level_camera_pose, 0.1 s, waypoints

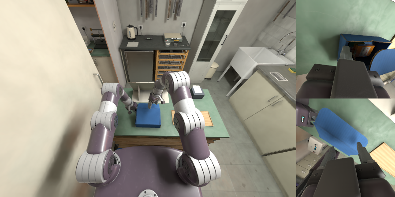R 39 716 494, -17 98 -6, 73 17 66, 70. L -113 841 503, 33 94 0, 94 -33 -4, 0. Base. Head 0 52. Camera 1794, 0 79 62, 100 0 0
R510679374483598494573517566070 L472710376533594500594467496000 B500500500 E500500

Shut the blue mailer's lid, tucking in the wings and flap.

R505680374496600497527504596070 B500501500 E501500
